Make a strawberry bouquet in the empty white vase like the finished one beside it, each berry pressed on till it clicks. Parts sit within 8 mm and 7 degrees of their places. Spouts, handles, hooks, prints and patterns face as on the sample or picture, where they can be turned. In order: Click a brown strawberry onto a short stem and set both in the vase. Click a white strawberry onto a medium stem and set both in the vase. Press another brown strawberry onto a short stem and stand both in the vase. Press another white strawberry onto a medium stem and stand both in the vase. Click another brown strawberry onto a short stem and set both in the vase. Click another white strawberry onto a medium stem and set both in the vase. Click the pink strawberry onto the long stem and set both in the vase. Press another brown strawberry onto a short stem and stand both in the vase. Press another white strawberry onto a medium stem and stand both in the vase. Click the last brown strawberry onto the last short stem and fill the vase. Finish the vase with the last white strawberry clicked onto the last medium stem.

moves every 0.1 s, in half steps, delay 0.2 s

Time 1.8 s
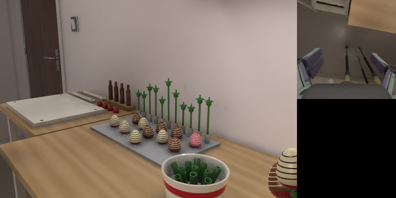C513 R364556450500600500574500433120e280511422

hold
B504501497
B515505491
B530509482
B544512474
B553514468
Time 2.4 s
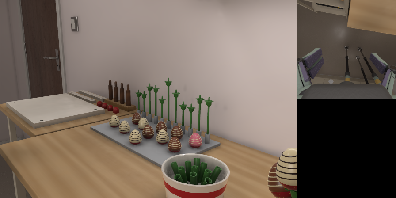C513 R370555454500600500572500431120e285511428

B555515467
B553515468
B546513472
B535509478
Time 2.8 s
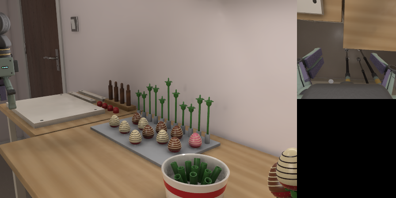C513 R390556467500600500566500425120e300511446

B521505487
hold
hold
R518500504503498497460 B500500500
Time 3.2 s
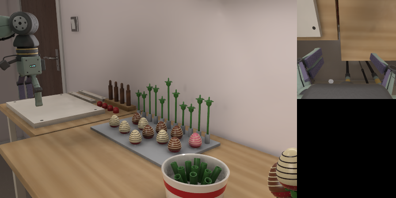C513 R405556475500600500562500421120e316511462

R542502514506496496460
R560504522508492494460
R570502524510490491460e548512546
R582502526512490489460e559516552
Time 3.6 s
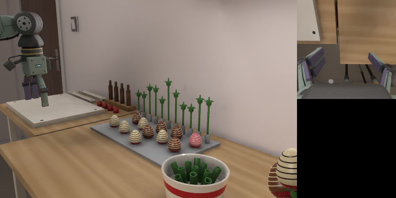C513 R410556477502600503564501423109e319510464

R593506530513490487460e566502543
R599506531515488486463e575512547
R603504533515486486500e578512545
R604506535515486486500e579504535
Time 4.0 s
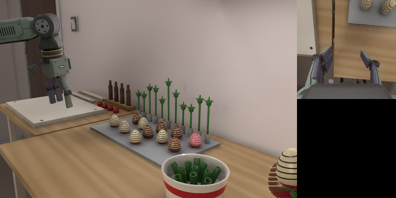C513 R429557483509599512570502428073e332511474

R608504537518486485500e585518537
R609504535518486485500e586520533
R607506534516488484500
R603504533516488484500
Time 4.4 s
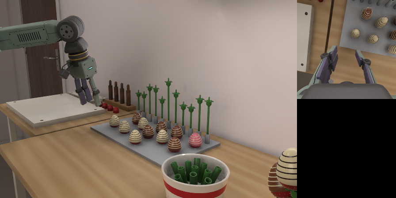C513 R452558490517596524577503436050e351514483

R597502533515488486500
R589502530515488488500
R578502526512490489500
R563502521510492491500
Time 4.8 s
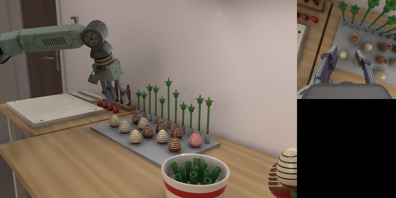C513 R474559497523591535583501444050e369514486

R547502518509494492500
R526500511
hold
R500500500501500498500
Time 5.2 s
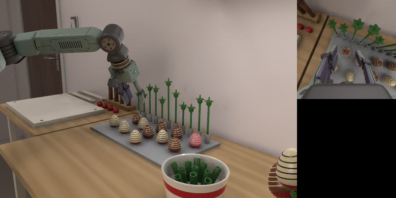C513 R486560501525587542586500449050e381514486

hold
R500500500
R500502500
R499520502
R498540506
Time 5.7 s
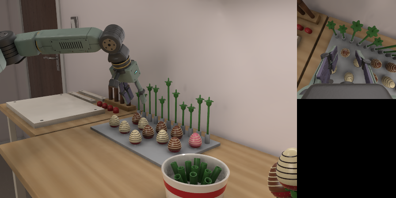C513 R487560501526587543586500449050e381514486

R497548508
R500548506
R499544504
R499540502
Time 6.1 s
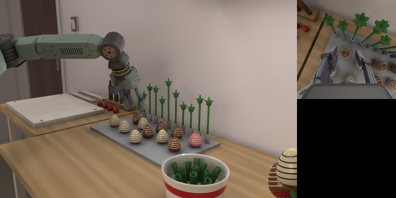C513 R486567502526587543586500449050e381517487

R500530500
R500520500500500500478
R500510500
R500504500
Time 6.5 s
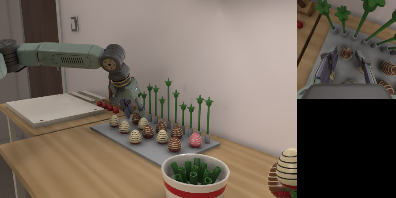C513 R486575503526587543586500449050e381520488

hold
hold
hold
hold
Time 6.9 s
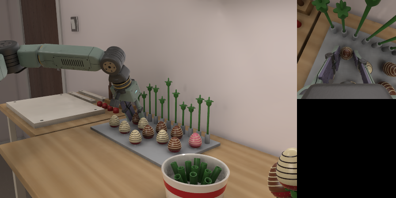C513 R486576503526587543586500449035e381521488

R497478501500504500500
R493454502500508500500e486488497
R489434509500510500495
R486426516500514500500
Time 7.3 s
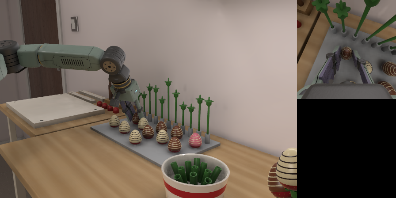C513 R486575503526587543585500448032e380520488

R486420523500518500500
R488422530500518500500
R493426538500520500500
R498436544500520500500
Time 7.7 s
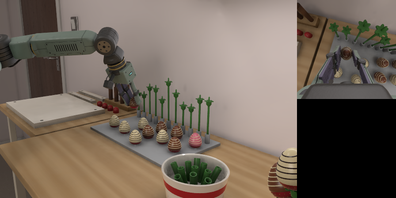C513 R483560506531587539579500439032e375516487

R507452549500518500500
R514466551503518499500
R517484548503514499500
R515494543503510499500
